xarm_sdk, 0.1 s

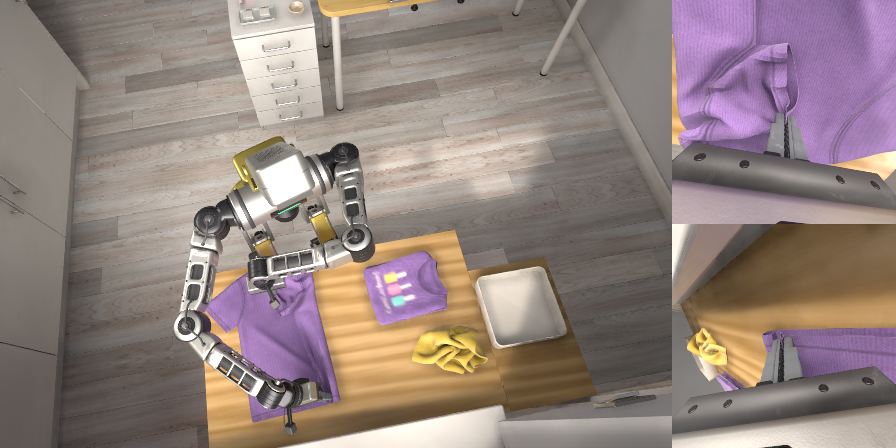R 616 -149 21, 30 57 -76, -18 -75 -64, 4. L 249 -157 29, 0 0 -100, -27 -96 0, 3. Base. Camera 727 -108 1459, -37 15 -91, 46 88 -4
right.set_servo_cartesian([616.4, -149.5, 20.5, -140.0, -7.0, -19.5])
right.set_gripper_position(29)
left.set_servo_cartesian([249.2, -157.1, 28.9, -179.8, 0.1, -15.4])
left.set_gripper_position(24)
base.move(0.0, 0.0, 0.0)

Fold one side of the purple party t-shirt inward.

right.set_servo_cartesian([616.4, -152.5, 20.5, -140.1, -7.0, -19.5])
right.set_gripper_position(42)
left.set_servo_cartesian([241.2, -158.0, 28.9, -179.8, 0.1, -16.4])
left.set_gripper_position(45)
